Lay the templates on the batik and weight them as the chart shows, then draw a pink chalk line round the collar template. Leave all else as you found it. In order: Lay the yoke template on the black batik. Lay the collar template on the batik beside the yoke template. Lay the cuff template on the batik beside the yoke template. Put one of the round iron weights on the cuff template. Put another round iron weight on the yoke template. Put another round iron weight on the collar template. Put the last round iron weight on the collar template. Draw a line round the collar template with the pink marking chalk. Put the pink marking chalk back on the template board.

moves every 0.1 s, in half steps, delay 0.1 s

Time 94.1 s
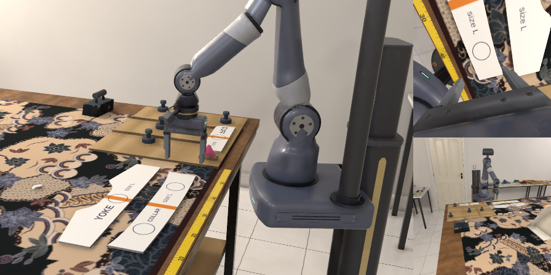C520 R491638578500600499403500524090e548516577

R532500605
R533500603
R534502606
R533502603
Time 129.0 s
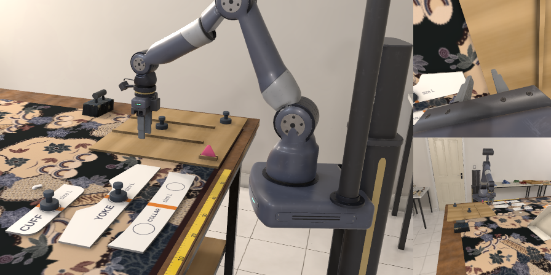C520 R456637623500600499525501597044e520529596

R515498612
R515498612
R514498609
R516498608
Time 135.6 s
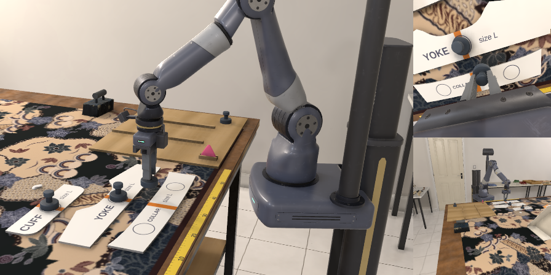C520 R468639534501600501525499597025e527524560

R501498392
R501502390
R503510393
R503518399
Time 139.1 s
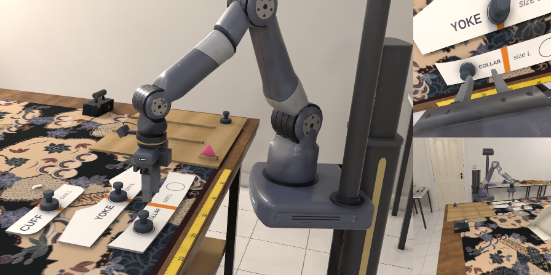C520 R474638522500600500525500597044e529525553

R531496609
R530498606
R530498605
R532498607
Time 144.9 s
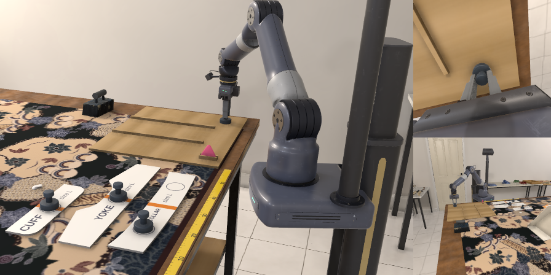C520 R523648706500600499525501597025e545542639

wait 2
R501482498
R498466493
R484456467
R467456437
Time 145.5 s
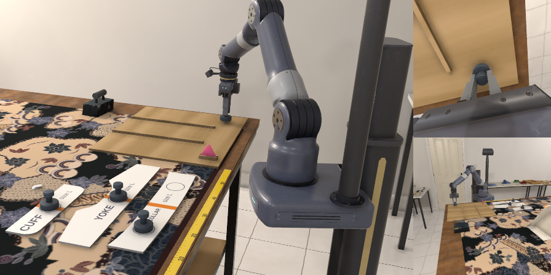C520 R521642701500600499525501597025e546539636

R457468414
R453486406
R451496399
R453498400
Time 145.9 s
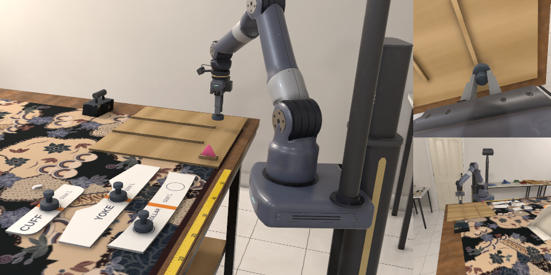C520 R511639681500600500525500597025e543530623

R457496402
R456496397
R460498398
R462498399
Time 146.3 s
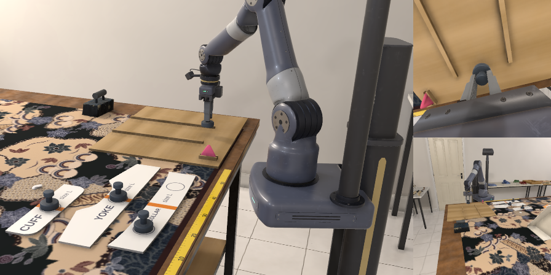C520 R502639659501600500525500597025e541524610

R466498399
R467498397
R469498397
R470498395
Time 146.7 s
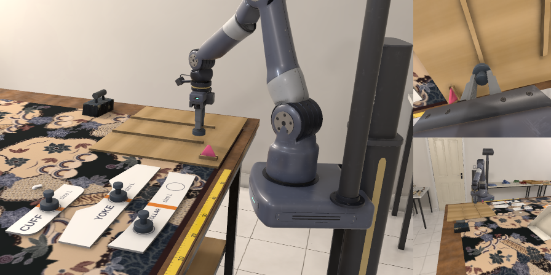C520 R496639637501600500525500597025e541520599

R472498394
R474498395
R474498395
R476498396
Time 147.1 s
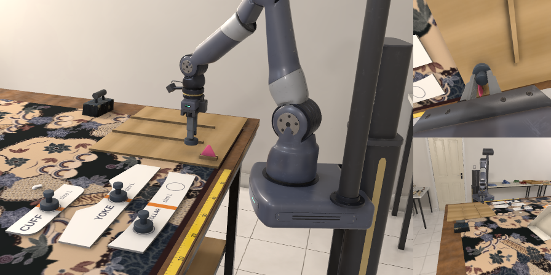C520 R491639617501600500525500597025e542518589

R479498393
R481498393
R482498391
R482498391
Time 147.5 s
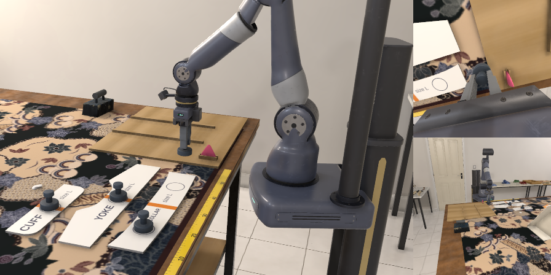C520 R487639590501600500525499597025e542517581

R483498394
R484502392
R485510395
R486520403
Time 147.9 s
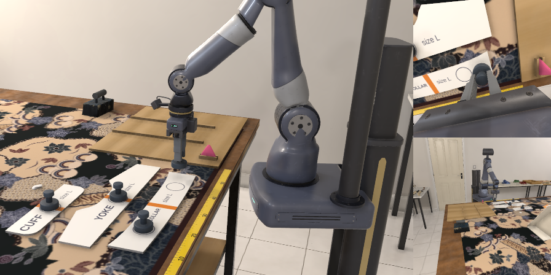C520 R485640570501600501525499597025e540518574

R491530431
R495534462
R497528486
R499516497
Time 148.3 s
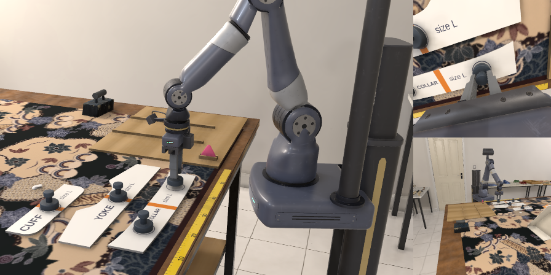C520 R483648560501600500525500597025e533520570

R500506500
hold
hold
R501498503
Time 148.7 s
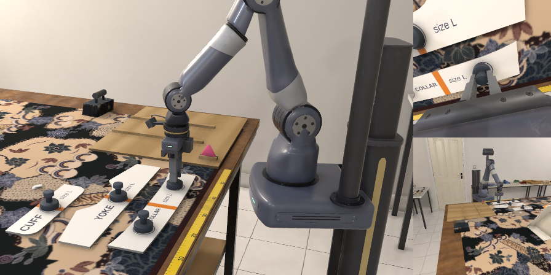C520 R483648560501600500525500597025e532521570

hold
hold
R501498503
R502498505
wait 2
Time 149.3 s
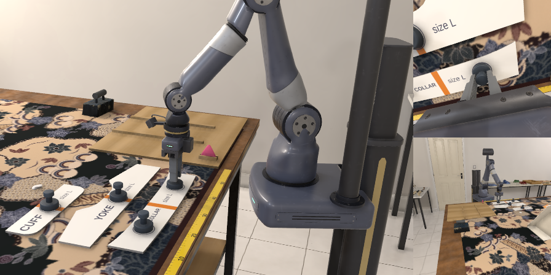C520 R484648560501600500525500597025e532520570

R500498500
hold
hold
R502500501
R503502499500500500519
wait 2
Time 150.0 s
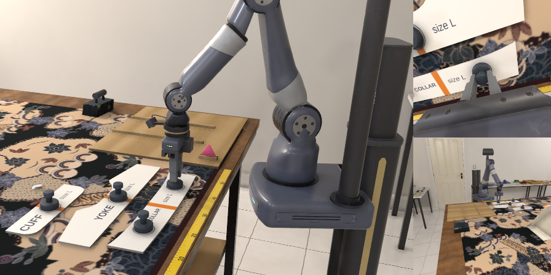C520 R484649560501600500525500597035e532521570

hold
hold
hold
R499498502
R499494502
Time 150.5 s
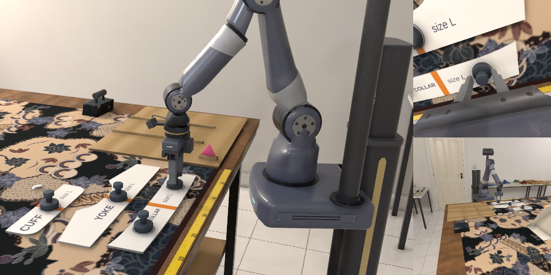C520 R484648560501600500525500597044e532521570

R500486500
R502474501
R507462515499500497500
R517456542498500493500
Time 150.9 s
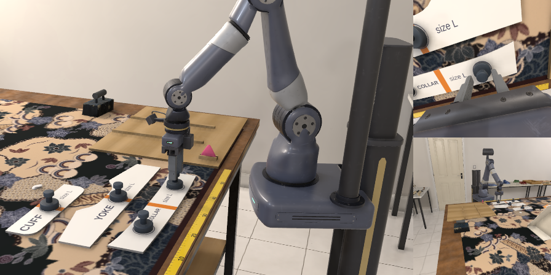C520 R484643561501600500525500597044e536519571

R525462566496502488500
R532476588495502483500
R537488598496500482482
R540494602497500480500
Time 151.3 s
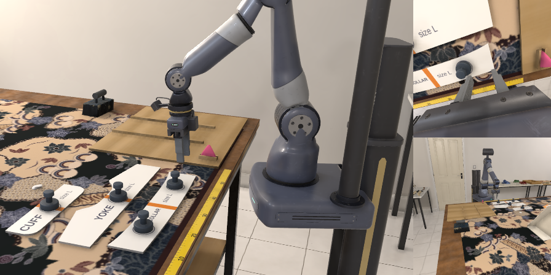C520 R490638578512599496526500597039e541517577

R540496602495502479500
R540498602495502479500
R539500603496500482500
R537504598496500482500
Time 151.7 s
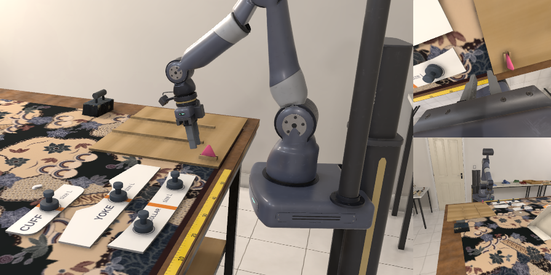C520 R499637603528596491527501596026e538519586

R531508579497500484500
R521512554500500489500
R513512530500500494500
hold
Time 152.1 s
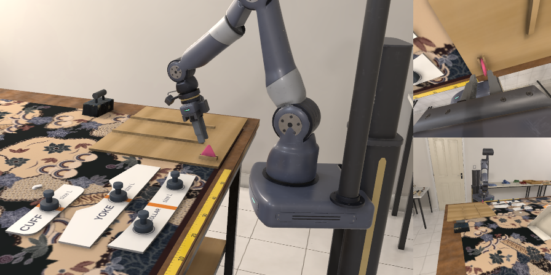C520 R503639613534593490527501596026e534521593

R501502503501500498500
hold
hold
hold
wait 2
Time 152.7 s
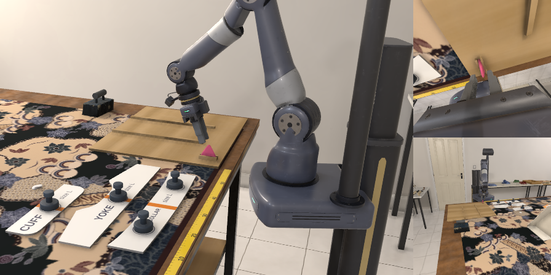C520 R503639613535593490527500596026e533522593

hold
R505508498500498500500
R508520495500494500500
R513534494
R517542495
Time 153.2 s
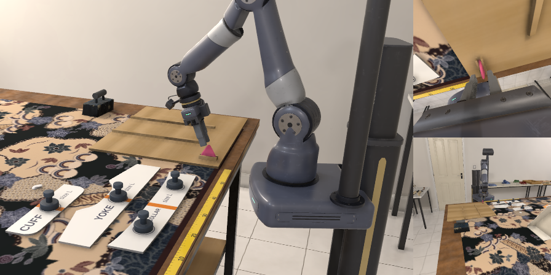C520 R504644612535593491525500597026e531523594

R514536497
R509522499
R504510499
hold
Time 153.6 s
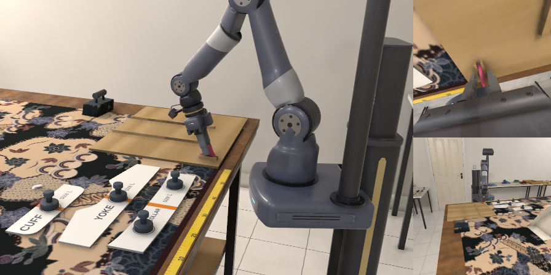C520 R506649612535593491525500597026e529524596

hold
R500498500500500500495
hold
hold
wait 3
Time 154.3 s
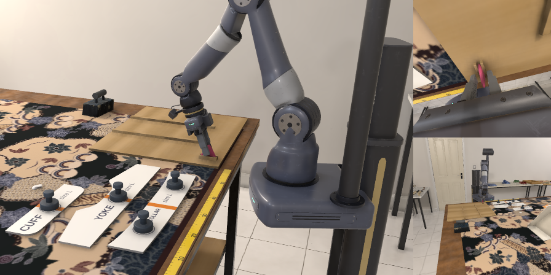C520 R506649612535593491525500597021e529524595

R502500501500500500495
hold
R500500500500500500495
hold
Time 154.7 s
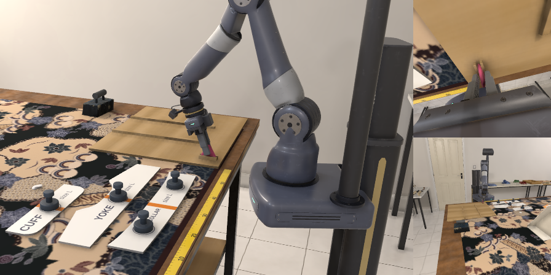C520 R506649612535593491525500597011e528524596

R500500500500500500497
hold
R502498501500500500497
hold
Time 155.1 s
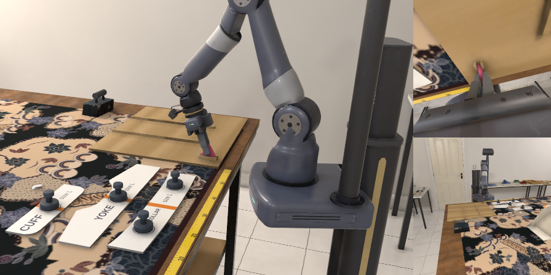C520 R506649612535593491525500597006e529524596

hold
R501500498500500500505
hold
hold
hold
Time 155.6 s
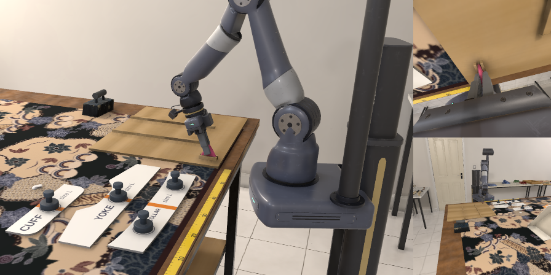C520 R506649612535593491525500597006e529524595

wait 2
R500486500
R497472497501500503500
R471468479503500510500
R445474459505500517500
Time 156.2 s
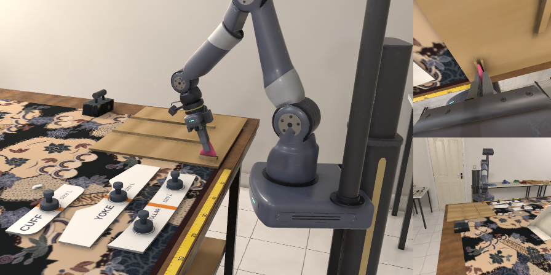C520 R502644609531595493525500597006e532522592

R425486448505500521500
R417496440506500525500
R414504437505500527500
R415506440505500527500
